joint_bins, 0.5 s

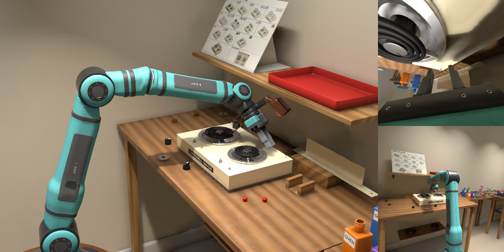R joints 27 13 91 -42 59 58, 719 -477 108, 5 -67 -74, 93 30 -21, 36. Base. Camera -628 -1350 826, 67 64 -38, 69 -72 -1

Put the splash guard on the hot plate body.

117 162 93 83 169 215 84 128 128 128
